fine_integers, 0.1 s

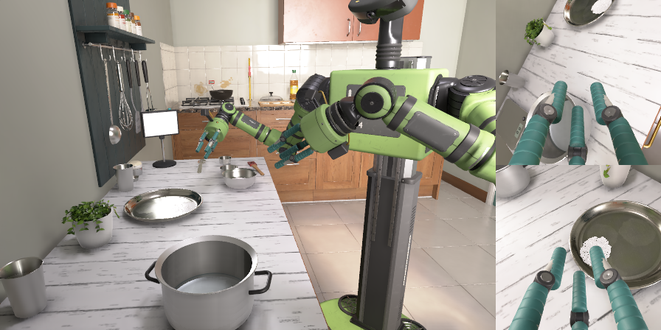R 267 -543 183, 82 29 -50, 49 -81 32, 30. L 455 -66 287, 12 -82 -56, -99 -6 -12, 30. Camera 1009 345 475, -71 -64 -29, -67 74 -2
26679,-54347,18270,25235,9624,15676,3008,45517,-6576,28706,16727,-16839,10053,2997

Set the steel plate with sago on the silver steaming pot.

26742,-58237,16170,24757,10951,14478,3010,44493,-11615,23906,18095,-16026,9781,2938
